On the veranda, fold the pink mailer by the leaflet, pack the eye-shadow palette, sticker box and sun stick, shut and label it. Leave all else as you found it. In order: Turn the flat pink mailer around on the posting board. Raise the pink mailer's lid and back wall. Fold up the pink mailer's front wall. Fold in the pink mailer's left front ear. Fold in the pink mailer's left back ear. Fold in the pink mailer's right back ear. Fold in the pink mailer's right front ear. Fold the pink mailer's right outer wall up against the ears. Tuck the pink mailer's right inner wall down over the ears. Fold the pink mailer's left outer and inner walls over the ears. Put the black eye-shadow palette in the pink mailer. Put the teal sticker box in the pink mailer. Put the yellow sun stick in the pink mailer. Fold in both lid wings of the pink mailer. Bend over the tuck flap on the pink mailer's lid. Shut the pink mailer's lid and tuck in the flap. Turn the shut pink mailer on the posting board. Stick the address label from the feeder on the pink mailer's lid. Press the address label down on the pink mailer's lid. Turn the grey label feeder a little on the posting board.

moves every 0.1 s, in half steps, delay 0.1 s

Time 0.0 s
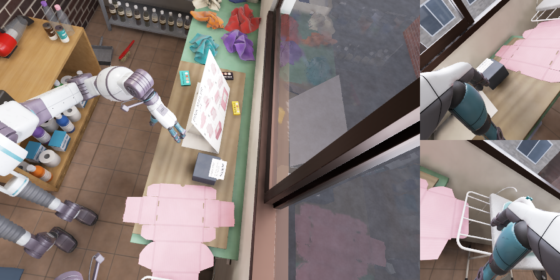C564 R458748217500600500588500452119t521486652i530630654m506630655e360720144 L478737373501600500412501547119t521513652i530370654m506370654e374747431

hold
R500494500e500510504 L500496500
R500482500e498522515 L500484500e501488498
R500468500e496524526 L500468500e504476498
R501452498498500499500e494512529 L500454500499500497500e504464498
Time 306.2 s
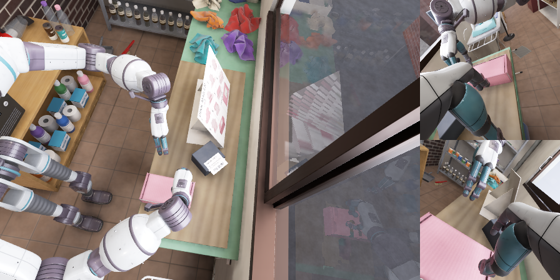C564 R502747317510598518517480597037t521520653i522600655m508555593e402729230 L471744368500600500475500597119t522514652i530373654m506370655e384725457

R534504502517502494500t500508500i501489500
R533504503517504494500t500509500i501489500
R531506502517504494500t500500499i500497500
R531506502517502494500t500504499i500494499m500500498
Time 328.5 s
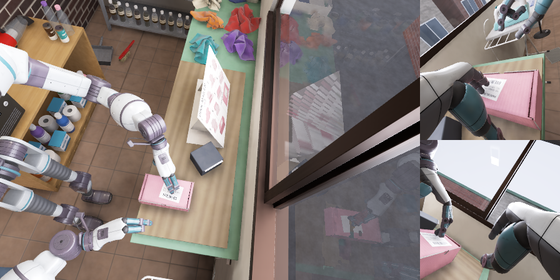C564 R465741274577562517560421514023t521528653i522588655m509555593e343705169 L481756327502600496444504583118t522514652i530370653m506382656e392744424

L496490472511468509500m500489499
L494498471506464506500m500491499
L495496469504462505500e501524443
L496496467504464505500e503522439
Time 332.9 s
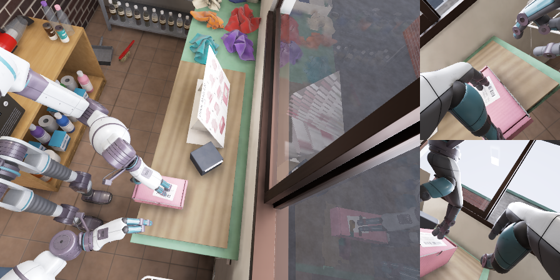C564 R465741274577562517560421514023t521528653i522588655m509555593e343705169 L465753316489599503405488529119t522514652i530370653m506370654e387755399

L477504540
L477506540
L485512529
L495520513
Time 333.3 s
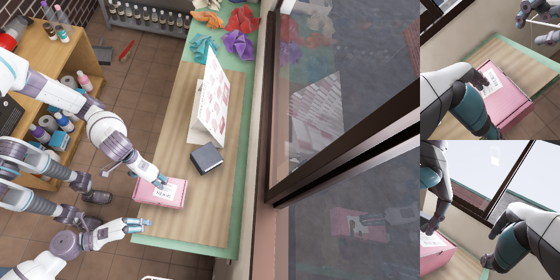C564 R465741274577562517560421514023t521528653i522588655m509555593e343705169 L460755324489599503405488529119t522514652i530370653m506370654e381755407

L498522503
L499522502
L498522503
L499520502m500499501
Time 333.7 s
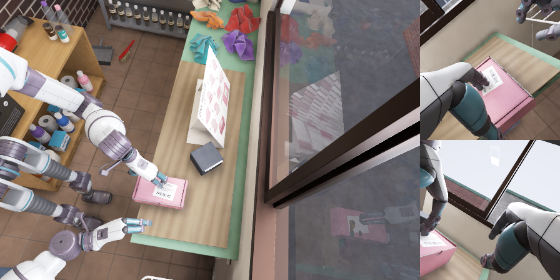C564 R465741274577562517560421514023t521528653i522588655m509555593e342705169 L460756324492600503405491529119t522514652i530370653m506370653e378756409

L505518499
L515518495m500499502
L521516492
L527518490
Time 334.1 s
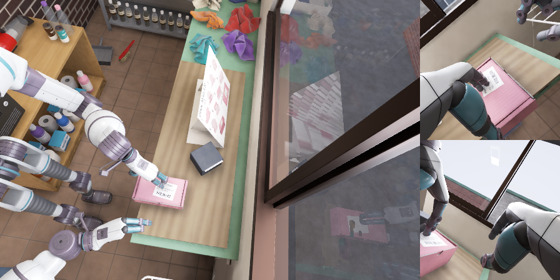C564 R465741274577562517560421514023t521528653i522588655m509555593e343705169 L462756324493600503405492529119t522514652i530370653m506377655e379756408

L529518487m500490501
L531518486m500486500
L531518486m501481500
L528518489m501481499
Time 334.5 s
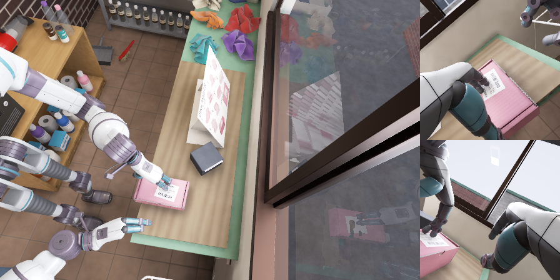C564 R465741274577562517560421514023t521528653i522588655m509555593e343705169 L467756321493600503405492529119t522514652i530370653m505379655e384755405

L518518492m501480499
Lm501481498
L505508499m501483498
L505494499
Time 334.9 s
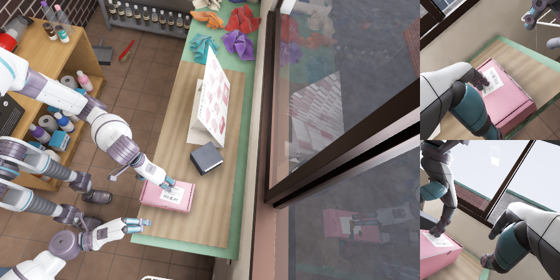C564 R465741274577562517560421514023t521528653i522588655m509555593e343705169 L469756320493600503405492529119t522514652i530370653m506365654e385755404

L505482499
L504472498m500501500
L498480499m500510501
Lm500512501
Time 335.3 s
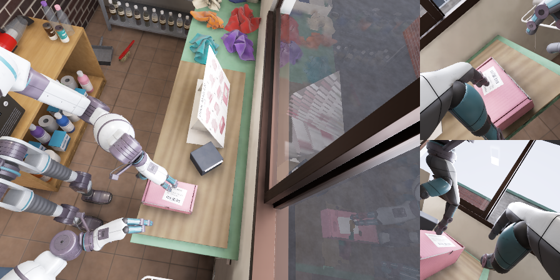C564 R466741274577562517560421514023t521528653i522588655m509555593e343705168 L470752320489599503405489529119t522514652i530370653m506359654e388754402

hold
hold
hold
hold
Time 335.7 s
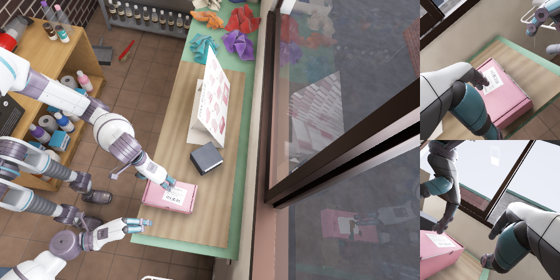C564 R465741274577562517560421514023t521528653i522588655m509555593e343705169 L469752320489599503405488529119t522514652i530370653m506369654e389754402

L505480503505510496500t500505498i500496498m499496498e521486515
L514458508509520489500t500509496i500492496m499493496
L533450519511526486500t500512494i500490494m500490494
L548462529513528487500t502511493i500489493m500489493
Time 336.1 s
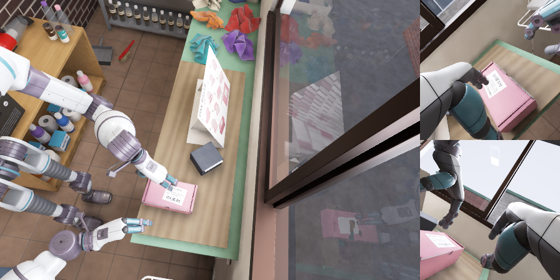C564 R465741274577562517560421514023t521528653i522588655m509555593e343705169 L473745322496599509409493540119t522522648i530363649m506362650e395749406

L570472539514528485500t498509494i500491493m500490493
L583482549514530485500t497505496
L590496553511530486500t499503498i500497498
L590506556511528486500
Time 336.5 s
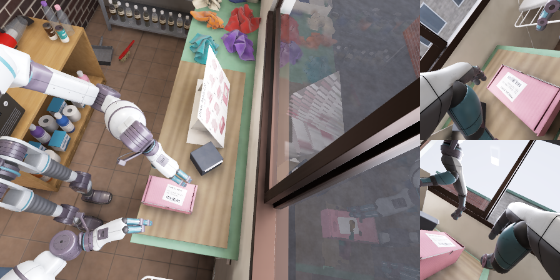C564 R465741274577562517560421514023t521528653i522588655m509555593e343705169 L489741331509598519418497558119t520531642i530354643m506352644e404741416

L590518556512526484500
L588528555510528483500
L582540551510528483500
L573548546510528483500
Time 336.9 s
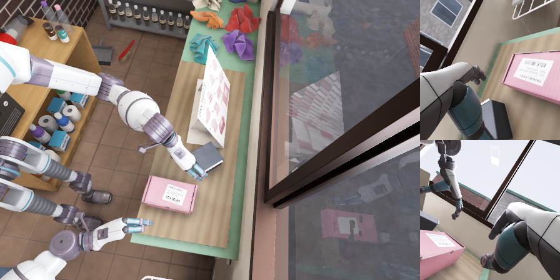C564 R465741274577562517560421514023t521528653i522588655m509555593e343705169 L508746343524594523431500573119t521531642i530353643m506352643e406734426

L556552535511526486500
L538548527510522487500
L516532512505514491500
L504514505
